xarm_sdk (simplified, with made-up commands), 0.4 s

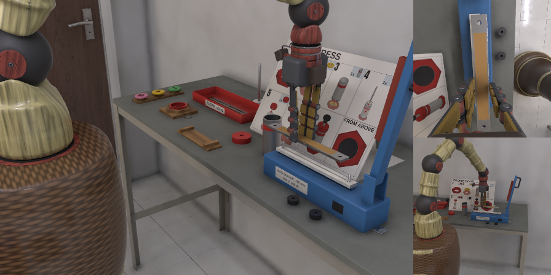R 587 -195 965, 0 1 -100, -100 -7 0, 27. Base. Camera -62 -942 1385, 43 81 -40, 87 -49 -3
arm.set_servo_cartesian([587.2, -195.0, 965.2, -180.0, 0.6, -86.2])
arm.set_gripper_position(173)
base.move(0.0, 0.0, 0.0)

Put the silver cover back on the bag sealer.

arm.set_servo_cartesian([600.0, -216.7, 938.7, -179.7, 0.0, -86.1])
arm.set_gripper_position(110)
base.move(0.1, 0.0, 0.0)
